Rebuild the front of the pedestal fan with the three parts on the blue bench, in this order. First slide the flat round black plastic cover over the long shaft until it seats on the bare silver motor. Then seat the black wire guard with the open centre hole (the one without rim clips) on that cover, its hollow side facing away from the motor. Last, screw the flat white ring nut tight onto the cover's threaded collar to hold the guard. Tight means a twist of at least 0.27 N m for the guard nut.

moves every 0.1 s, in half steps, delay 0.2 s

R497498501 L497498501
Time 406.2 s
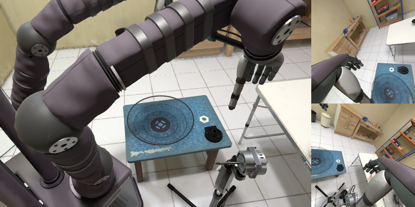C543 R555582350500600500561500579114t515476637i521609641m504609641r487610636l472611618e459557304 L506579446500600500439500421114t515524637i521391641m504391640r487390636l472389618e415562387

hold
Ri501500500r500488501l500497502
Ri502500500m501500500r501451491l498472508
Ri502500500m502500500r502430464l501433494
Rm502500500r503443438l505426459
Ri501500500r502474453l506458441
Rl504490458
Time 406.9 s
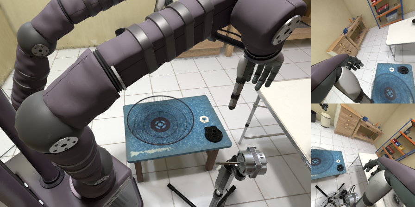C543 R555582351500600500561500579114t515475637i523609641m505609641r489558623l471574626e459557304 L506579446500600500439500421114t515524637i521391641m504391640r487390636l472389618e415562387

Rr501499492l502501484
Rr500500493l501501494
Rl500501496
Rl500501497 Li501500500r500512501l500503502
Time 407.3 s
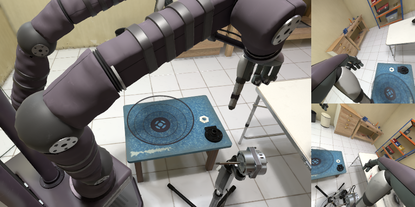C543 R555582351500600500561500579114t515475637i524609641m506609641r491532575l477531567e459557304 L506579446500600500439500421114t515524637i521391641m504391640r487390636l472389618e415562387

Li502500500m501500500r501549491l498528508
Li502500500m502500500r502570464l501567494
Lr503557438l505574459
Li501500500r502526453l506542441
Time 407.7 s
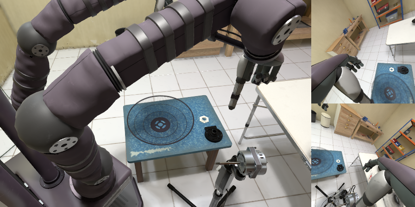C543 R555582351500600500561500579114t515475637i524609641m506609641r491532570l478532563e459557304 L506579446500600500439500421114t515525637i522391641m504391641r488411636l471398622e415562387

Ll504510458
Lr501501492l502499484
Rt500501501i500499500m500499500 Lr500500493l501499494
R499506506t500511502i500488500m500488500 Ll500499496
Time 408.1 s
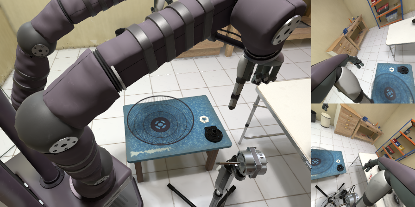C543 R555582351500600500561500579114t515475637i524609641m506609641r491532570l478532563e459557304 L506579446500600500439500421114t515525637i524391641m506391640r491468577l477469569e415562387

R502516517 Ll500499497
R509536537t500515501i500489500m500488500
R514554556t500514500i500489500m500488500
R521572574t500513500i500488500m500488500
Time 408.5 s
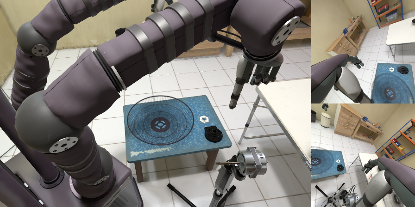C543 R555583351500600500561500579099t515485639i524599641m506600641r491532570l478532563e459557304 L506579446500600500439500421114t515525637i524391641m506391640r491468570l478468563e415562387

R524586584t500512500i500489500m500488500
R527592591t500510500i500488500m500488500
R528594594t500503501i500498500m500498500
R528594596t500515499i499493499m500494498r500501497l500500498
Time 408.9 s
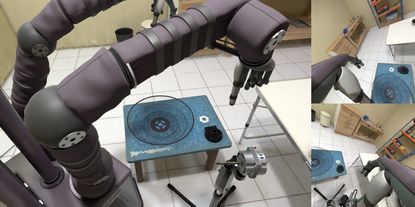C543 R559594362500600500561500579068t515501640i524585641m506585641r491532570l478532563e462556307 L506579446500600500439500421114t515525637i524391641m506391640r491468570l478468563e415562387

R527596595t500499500i500496500m500496500r501500500l501500500
R526596597t500499499l500500501
R527596595t500499500i500498500m500498500l500500501
R527596595t501516498i499491498m500492498r500501497l499501497 L497498498
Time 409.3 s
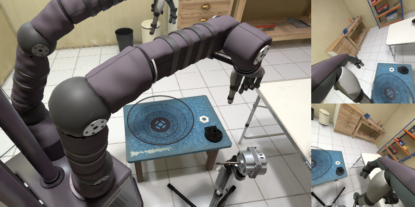C543 R564609377499600499561501579048t515513640i523576640m506576640r491532568l478532562e470556312 L506579446500600500439500421114t515525637i524391641m506391640r491468570l478468563e415562387

R527594595t500503500i500497499m500497499r499500500l500500499
R527594595t499495500i501503500m500503501l500500501
R528594596t499490501i501506501r500500502
R528596596
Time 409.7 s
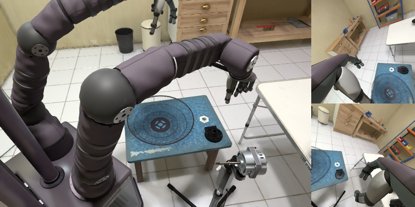C543 R568625393499600499561501579036t516518639i523570639m506570639r491532568l478532561e480557320 L506579446500600500439500421114t515525637i524391641m506391640r491468570l478468563e415562387

R527596598
R528594596
R528594596
R527594595
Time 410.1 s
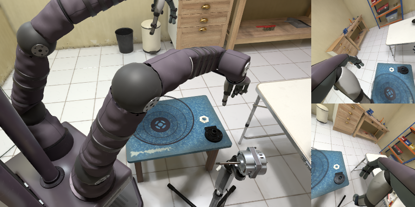C543 R573641409499600499561501580052t515509640i524575640m506576640r491532570l478532563e491562330 L506579446500600500439500421114t515525637i524391641m506391640r491468570l478468563e415562387

R527594595
R528594594
R529594595
R526586588
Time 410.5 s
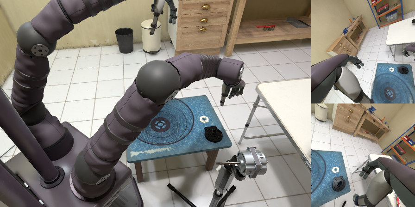C543 R578657425499600499561501580052t515508640i524576640m506576640r491532570l478532563e502569344 L506579446500600500439500421114t515525637i524391641m506391640r491468570l478468563e415562387

R522576579
R517558560
R512542544
R507524525
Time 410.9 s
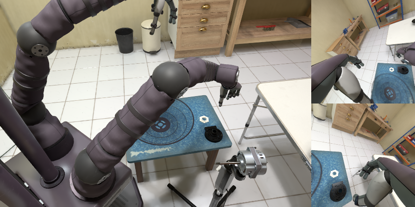C543 R583672440499600499561501580052t515508640i524576640m506576640r491532570l478532563e509579358 L506579446500600500439500421114t515525637i524391641m506391640r491468570l478468563e415562387

R502510513
hold
R499498502501500498500
hold
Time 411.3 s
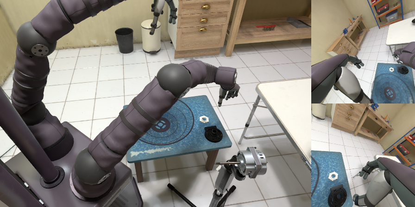C543 R585678445500600500561500579052t515508640i524576640m506576640r491532570l478532563e511584364 L506579446500600500439500421114t515525637i524391641m506391640r491468570l478468563e415562387

hold
R498498499
R498504499e504508497 L496504500e502506501
R498514499e504518497 L496514500e502516501
R498526499e504532497 L497528501e502530501
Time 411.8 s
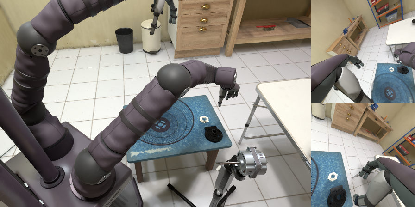C543 R585678446500600500561500579052t515508640i524576640m506576640r491532570l478532563e511584364 L506579446500600500439500421114t515525637i524391641m506391640r491468570l478468563e415562387

R497538501e503544499 L498540499e502542501
R497550501e502552501 L498552499e500550500
R497562501e503558504 L497562498e497552496
R498560499e503558504 L496560500e497554496
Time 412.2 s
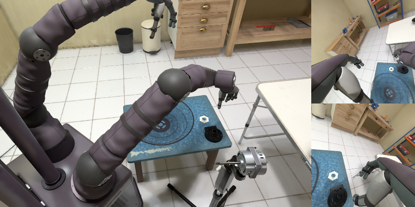C543 R585683446500600500561500579052t515508640i524576640m506576640r491532570l478532563e512587364 L506584446500600500439500421114t515525637i524391641m506391640r491468570l478468563e415566387

R498556499e501558503 L496556500e498554499
R498552499e500556500 L497554501e502556501
R498552499e502556501 L498554499e502556501
R498554499e502556501 L497554501e502554501
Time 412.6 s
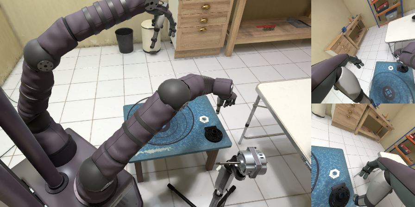C543 R585693445500600500561500579052t515508640i524576640m506576640r491532570l478532563e512597364 L506594446500600500439500421114t515525637i524391641m506391640r491468570l478468563e414574386

R498552499e502556501 L496552500e502554501
R498552499e501556503 L496552500e500554500
R498550499e500556500 L497550498e502556501
R497550501e500556500 L498552499e502556501
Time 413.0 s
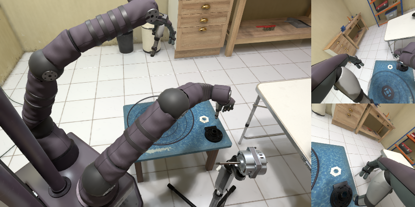C543 R585702445500600500561500579052t515508640i524576640m506576640r491532570l478532563e512606364 L506603446500600500439500421114t515525637i524391641m506391640r491468570l478468563e414583386

R497550501e500556500 L498550499e503556502
R497550501e502556501 L497552501e502556501
R498552499e502556501 L497552501e502556501
R498550499e502556501 L496554500e502554501
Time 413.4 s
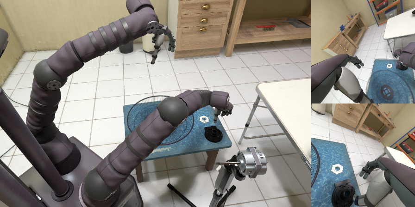C543 R585711445500600500561500579052t515508640i524576640m506576640r491532570l478532563e512614364 L506612446500600500439500421114t515525637i524391641m506391641r491468570l478468563e414592386

R498550499e500556500 L497552498e502556501
R498550499e500556500 L497552498e502556501
R498552499e502558501 L498552499e502556501
R498550499e502556501 L497552501e503556502
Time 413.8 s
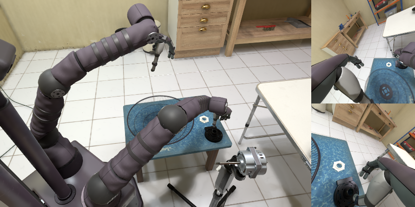C543 R585720445500600500561500579052t515508640i524576640m506576640r491532570l478532563e512623364 L506621446500600500439500421114t515525637i524391641m506391640r491468570l478468563e414601386

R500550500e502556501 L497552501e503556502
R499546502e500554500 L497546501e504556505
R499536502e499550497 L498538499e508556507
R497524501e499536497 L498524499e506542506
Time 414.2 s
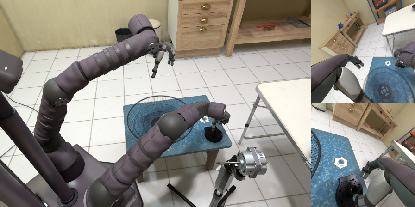C543 R585728445500600500561500579052t515508640i524576640m506576640r491532570l478532563e512632364 L506629446500600500439500421114t515525637i524391641m506391640r491468570l478468563e415610386

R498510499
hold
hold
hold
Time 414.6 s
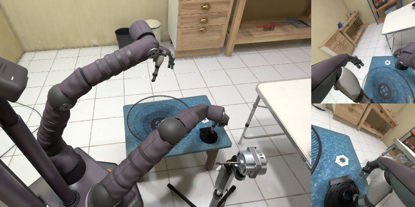C543 R585732446500600500561500579052t515508640i524576640m506576640r491532570l478532563e511638363 L506633446500600500439500421114t515525637i524391641m506391640r491468570l478468563e415617387

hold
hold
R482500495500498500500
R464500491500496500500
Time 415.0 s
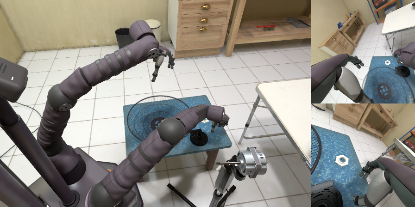C543 R585733445500600500561500579052t515508640i524576640m506576640r491532570l478532563e512638363 L506633446500600500439500421114t515525637i524391641m506391640r491468570l478468563e415617387

R438498484500494500500 L496500500
R419496480500492500500
R413498476500490500500
R414498477500490500500
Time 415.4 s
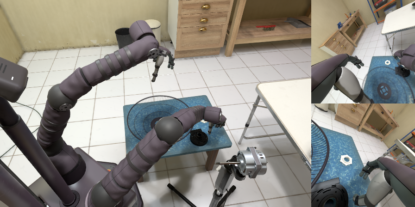C543 R579733444500600500559500581052t515508640i524576640m506576640r491532570l478532563e509636362 L506634446500600500439500421114t515525637i524391641m506391640r491468570l478468563e415617387

R430500481499492502500
R450498488499494502500
R470500492
hold
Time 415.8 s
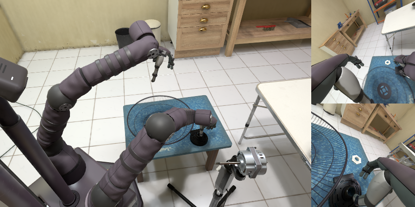C543 R566733440500600500555500584052t515508640i524576640m506576640r491532570l478532563e502628360 L506634446500600500439500421114t515525637i524391641m506391640r491468570l478468563e415617387

hold
R498498499
hold
hold
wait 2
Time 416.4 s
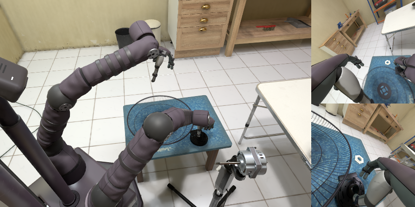C543 R563733440500600500554500584052t515508640i524576640m506576640r491532570l478532563e500626359 L506634446500600500439500421114t515525637i524391641m506391640r491468570l478468563e415617387

R498496499
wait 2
R497498501
R494502499
R491506500
R490510497
R492512498
R494512499501500498500
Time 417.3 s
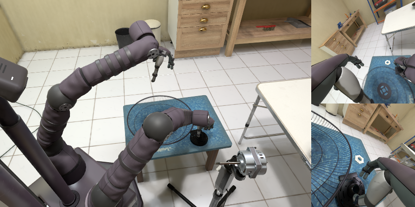C543 R563733440500600500554500584052t515508640i524576640m506576640r491532570l478532563e500626359 L506634446500600500439500421114t515525637i524391641m506391640r491468570l478468563e415617387

R494512499
R496512500
R496512500
R498514499
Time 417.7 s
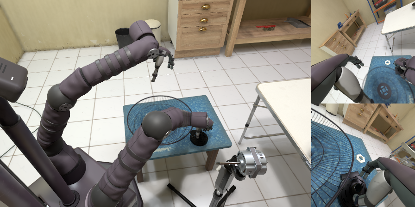C543 R562736439500600500554500584052t515508640i524576640m506576640r491532570l478532563e499626360 L506634446500600500439500421114t515525637i524391641m506391640r491468570l478468563e415617387

R498514499
R497512501
R498512499
R498512499
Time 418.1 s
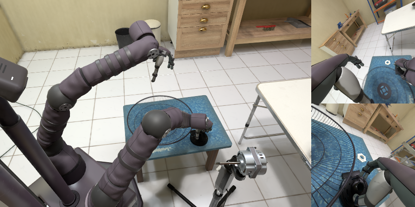C543 R562738439500600500554500584052t515508640i524576640m506576640r491532570l478532563e499627362 L506634446500600500439500421114t515525637i524391641m506391640r491468570l478468563e415617387

R500514500
R499514502
R499512502
R498512499
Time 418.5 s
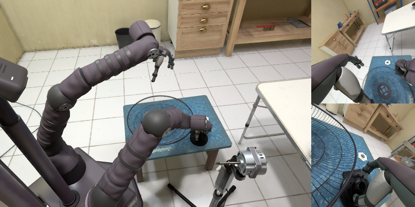C543 R562741439500600500554500584052t515508640i524576640m506576640r491532570l478532563e499628364 L506634446500600500439500421114t515525637i524391641m506391640r491468570l478468563e415617387

R498498499
hold
hold
hold
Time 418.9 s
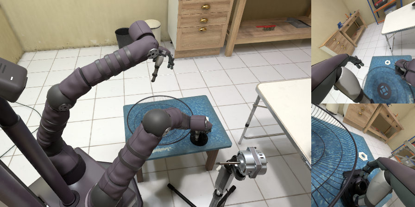C543 R562741439500600500554500584052t514508640i524576640m506576640r491532570l478532563e499628364 L506634446500600500439500421114t515525637i524391641m506391640r491468570l478468563e415617387

Rt501500500
hold
R498496499
R498490499t500501500
R500486500
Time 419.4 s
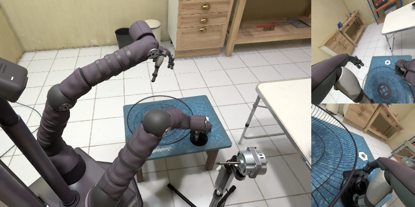C543 R562741439500600500554500584052t515508640i524576640m506576640r491532570l478532563e499628364 L506634446500600500439500421114t515525637i524391641m506391640r491468570l478468563e415617387

hold
hold
Rt500499500
hold
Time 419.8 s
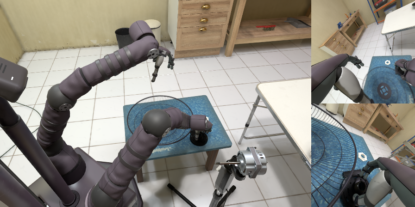C543 R562740439500600500554500584052t515509640i524576640m506576640r491532570l478532563e499628364 L506634446500600500439500421114t515525637i524391641m506391640r491468570l478468563e415617387

hold
Rt500505500i500495500m500495500
hold
Ri500495500m500495500
Ri500495500m500495500
Rm500495500
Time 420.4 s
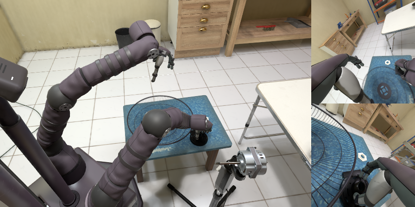C543 R562740439500600500554500584044t515512640i524571640m506571640r491532570l478532563e499628363 L506634446500600500439500421114t515525637i524391641m506391640r491468570l478468563e415617387

Rt499501500i500495500m500495500
Rt499504500i500496500m500495500
Rt500505500i500496500m500495500
Rt500505500i500495500m500495500
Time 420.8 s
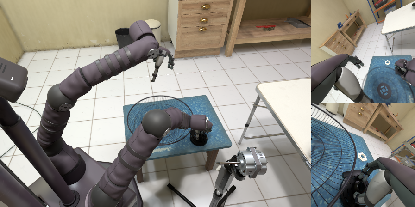C543 R562740439500600500554500584036t515514640i524565640m506565640r491532570l478532563e499628363 L506634446500600500439500421114t515525637i524391641m506391640r491468570l478468563e415617387

Rt500505500m500495500
Rt500505500i500495500m500495500
Rt500500499i500495500m501500500
Ri500495500m500501499
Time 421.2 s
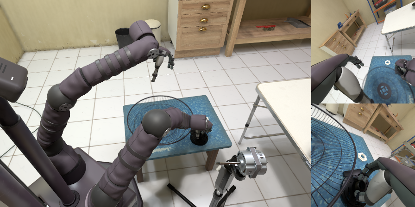C543 R562740439500600500554500584026t515519640i524560640m506560641r491532570l478532563e499628363 L506634446500600500439500421114t515525637i524391641m506391640r491468570l478468563e415617387

Rt500504500i499500500m500497499
Rt501511499i499499499m500495498r500500498l500500498
Rr500500496l500500497
Rt501511498i499497498m500495498
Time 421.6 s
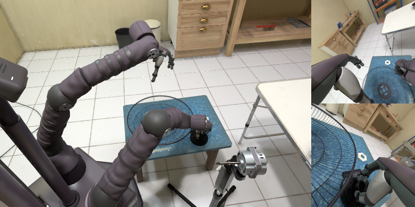C543 R562740439500600500554500584025t515518640i524557641m506559641r491532570l478532563e499628363 L506634446500600500439500421114t515525637i524391641m506391640r491468570l478468563e415617387

Ri499496498m499494498r500500496l500501497
Rr500501496l500501497
Rt500510498l500501497
Rr500501497l500501497
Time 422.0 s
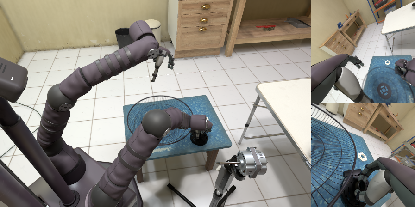C543 R562740439500600500554500584023t515520640i523558640m506559641r491532565l478533558e499628363 L506634446500600500439500421114t515525637i524391641m506391640r491468570l478468563e415617387

Rr500501497l500501497
Lt500496502i500504500m500505500
R499492497498506499500t500511498m500493497r500501497l500501497 Lt500489502i500512500m500512500
R503484495497512501500r499501498 Lt500489502i500512500m500512500
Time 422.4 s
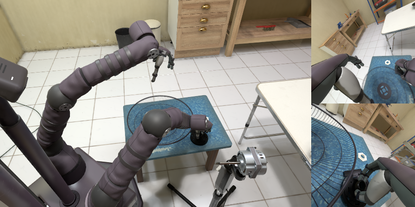C543 R562740439500600500554500584023t515520640i523558640m506559641r491534560l478534555e499628364 L506634446500600500439500421114t515525637i524391641m506391640r491468570l478468563e415617387

R509470492497522501500r499502498l499501498 Li500504500m500505500
R516458488500532500500i500495499 Lt500497500i500501500m500501500
R518446485502540501500t500512498 Lt500492501i500504500m500504500r500499499l500500499
R520440481506544501500m500492497 Lt500498500i500501500m500501500r501500500l501500500
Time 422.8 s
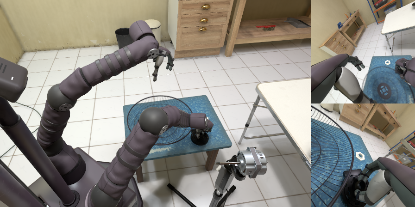C543 R563738438500600499560501580023t515520640i523558640m506559641r490536558l477535552e497626365 L506634446500600500439500421096t515513640i524402641m506402640r491468570l478468563e415617387

R520440477513544505500t500513497i499495498 Lt500493501i500503500m500504500r500500499l500500499
R516446475521542507500t500514497 Lt500503499i500500499m501500500r500500501l500500501
R511454472528538511500 Li500501500
R509460471532536513500m500491496 Li500499500m500499500
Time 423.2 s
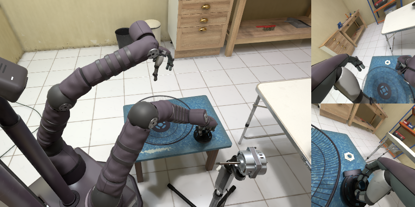C543 R566729436498600504577499563023t515520640i524557640m506559641r490536557l477535552e488623368 L506634446500600500439500421086t515507640i524405641m506406640r491468569l478468562e415617387

R511464467533534514500
R511466467534534512500 Lt500501500
R511468465534534512500
R511468465534534512500
